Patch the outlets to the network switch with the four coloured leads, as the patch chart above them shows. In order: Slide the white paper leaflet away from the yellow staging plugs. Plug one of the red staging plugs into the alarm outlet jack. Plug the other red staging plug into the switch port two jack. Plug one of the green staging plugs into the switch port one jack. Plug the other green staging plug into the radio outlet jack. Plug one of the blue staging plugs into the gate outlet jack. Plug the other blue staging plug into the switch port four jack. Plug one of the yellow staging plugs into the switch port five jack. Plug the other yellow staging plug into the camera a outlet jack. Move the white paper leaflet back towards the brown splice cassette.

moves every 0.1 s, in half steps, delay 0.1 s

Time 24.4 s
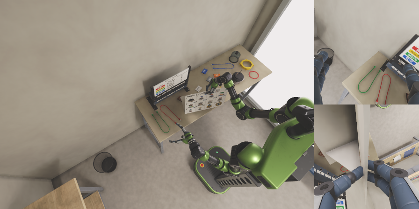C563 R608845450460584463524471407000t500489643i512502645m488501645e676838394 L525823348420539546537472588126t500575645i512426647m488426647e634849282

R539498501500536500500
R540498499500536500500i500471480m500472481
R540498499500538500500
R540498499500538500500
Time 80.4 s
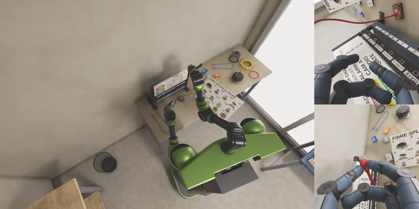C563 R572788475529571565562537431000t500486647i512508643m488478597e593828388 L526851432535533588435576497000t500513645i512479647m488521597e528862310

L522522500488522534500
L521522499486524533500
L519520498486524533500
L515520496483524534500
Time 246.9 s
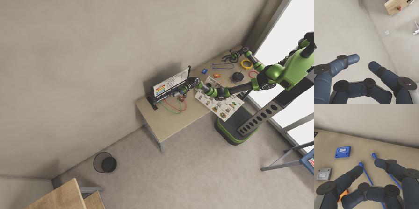C563 R680895587427567515543527586000t500486647i512522647m488478598e785881528 L516797421406527480503448415000t500512645i512479647m488522597e636845445

R450576471486478489500
R469574481490486493500
R485566490494492495500
R495550496
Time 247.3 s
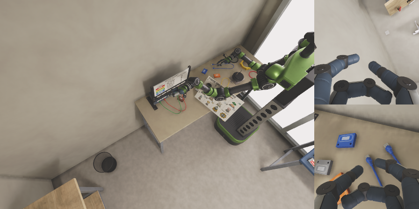C563 R671909582431573501534531589000t500486647i512522647m488478598e776878534 L516797421406527480503448415000t500512645i512479647m488522597e636845445

R499534497
hold
R503506499
hold
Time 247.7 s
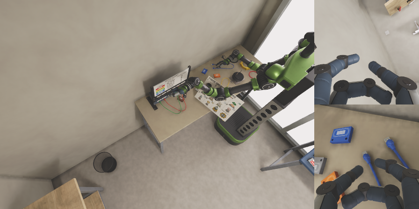C563 R670915581432573500534532589000t500486647i512522647m488478598e775877535 L516797421406527480503448415000t500512645i512479647m488522597e636845445

hold
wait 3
R504498500
R506498501
hold
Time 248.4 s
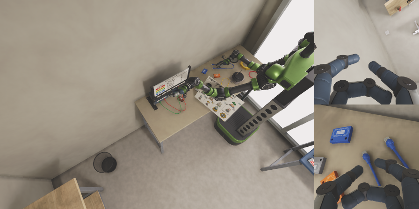C563 R671915581432573500534531589000t500486647i512522647m488478598e775877535 L516797421406527480503448415000t500512645i512479647m488522597e636845445

hold
hold
R497502501
R491508500
R484514501
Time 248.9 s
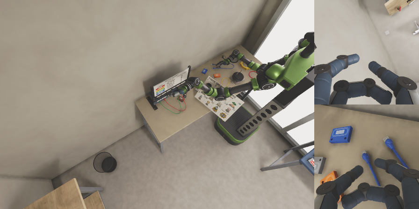C563 R671915582432573500534531589000t500486647i512522647m488478598e775877535 L516797421406527480503448415000t500512645i512479647m488522597e636845445

R477520502
R477522502500502500500
R479522501
R487520500
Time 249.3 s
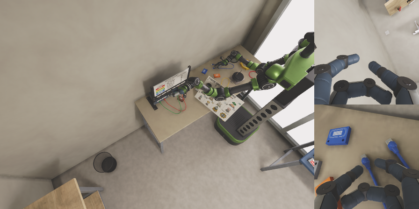C563 R666919582432573500534532589000t500486647i512522647m488478598e772876537 L516797421406527480503448415000t500512645i512479647m488522597e636845445

R493516501
R498512499
R501508498
hold
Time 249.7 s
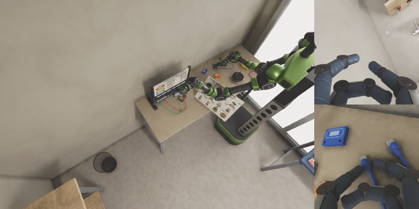C563 R665921582432573500534531589000t500486647i512520646m488478598e771875538 L516797421406527480503448415000t500512645i512479647m488522597e636845445

hold
Ri500492501
Ri500478493
hold
Ri500485494
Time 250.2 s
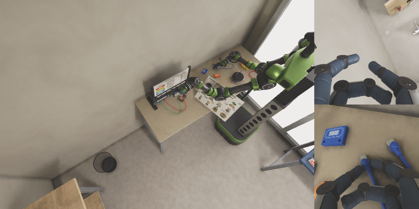C563 R664922582432573501534531589000t500486647i512513646m488478598e771875538 L516797421406527480503448415000t500512645i512479647m488522597e636845445

Rt500503499i500491497
Rt500504500i500491498
Rt500504501
Rt500503501i500490497
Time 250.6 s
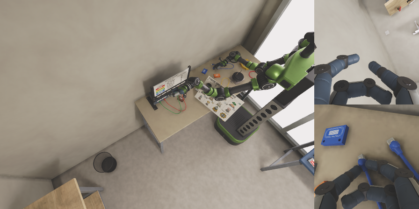C563 R664922582432573500534532588000t500482648i512507644m488478598e771875538 L516797421406527480503448415000t500512645i512479647m488522597e636845445

Ri500490496
hold
hold
Rt500522489i500489495
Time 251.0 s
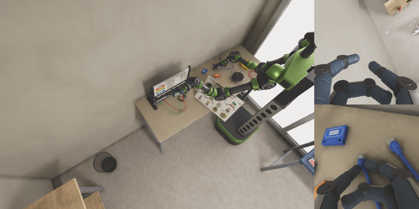C563 R665922582432573500534532588000t500481649i512505645m488478598e771875538 L516797421406527480503448415000t500512645i512479647m488522597e636845445

Rt500523488i500487495
Ri500485494
Rt500514493i500483492
Rt500507497i500482491
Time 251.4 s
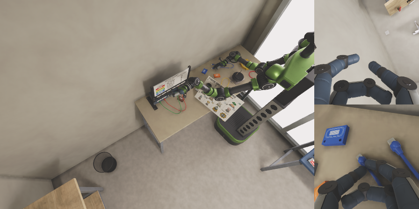C563 R664922582432573500534532588000t500493643i512506646m488478598e771875538 L516797421406527480503448415000t500512645i512479647m488522597e636845445

hold
hold
hold
hold
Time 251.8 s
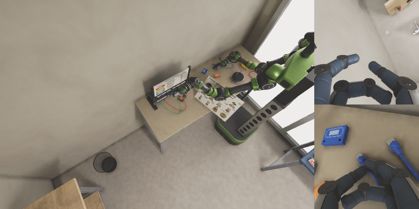C563 R665922582432573500534532588000t500492644i512505646m488478598e771875538 L516797421406527480503448415000t500512645i512479647m488522597e636845445

R503494499
R503484499
R502464501
R502448501
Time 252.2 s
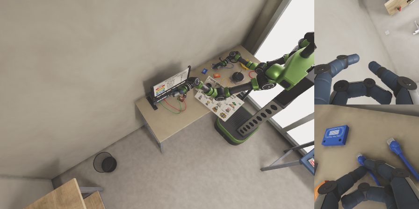C563 R665921582432573500534532588000t500492644i512504646m488478598e771875538 L516797421406527480503448415000t500512645i512479647m488522597e636845445

R503446499
R503454499
R503470499
hold
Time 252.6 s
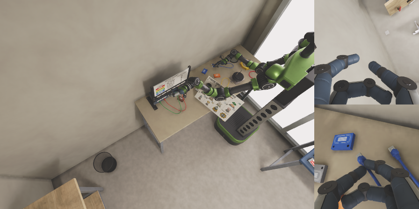C563 R665913582432573500534531589000t500491644i512504646m488478598e771875537 L516797421406527480503448415000t500512645i512479647m488522597e636845445

hold
R503498499499500502500
hold
hold
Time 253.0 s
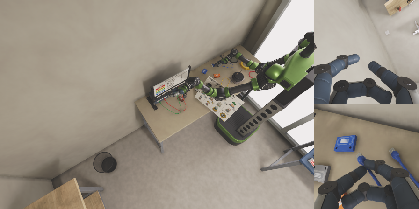C563 R664911582432573500534532588000t500491644i512504646m488478598e771875537 L516797421406527480503448415000t500512645i512479647m488522597e636845445

R504488500504502502500
R509476500508504502500
R515452501515508501500
R521430502521512502500
